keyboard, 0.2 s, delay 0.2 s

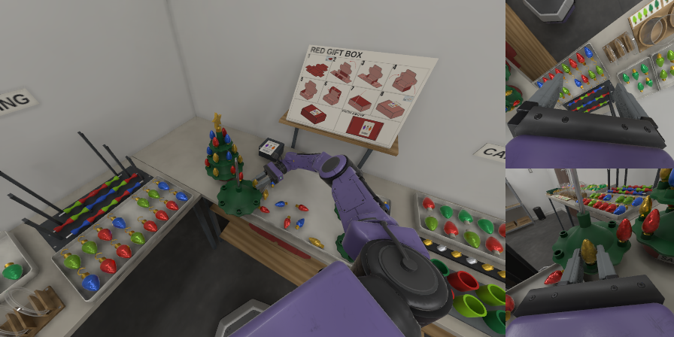R 17 618 498, -84 26 -47, -49 0 87, 28. L -553 284 107, 0 100 0, -96 0 -27, 94. Base. Head -28 46. Camera 708, 0 72 69, 100 0 0

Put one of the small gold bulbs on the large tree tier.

R> w1 z12
